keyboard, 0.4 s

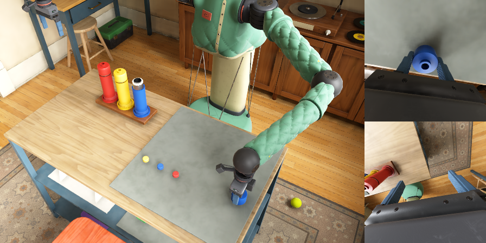R -622 752 1376, 0 100 0, -80 0 60, 110. L 203 1048 652, 0 100 0, 52 0 85, 56. Base. Camera 1080, -1 71 71, 100 1 0

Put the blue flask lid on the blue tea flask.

L> a7 r23 w9 q11 x12
